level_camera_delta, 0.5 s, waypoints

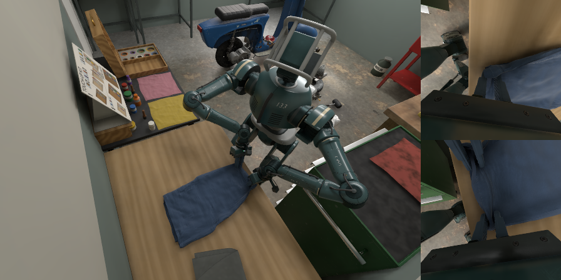R 223 1000 571, -1 91 -42, -89 -20 -41, 16. L 281 1002 465, -25 96 8, -90 -20 -39, 17. Base. Camera 1818, 5 80 59, 100 -7 0

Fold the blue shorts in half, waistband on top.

R491506496499501504492 L495505497499500503489 B500500500
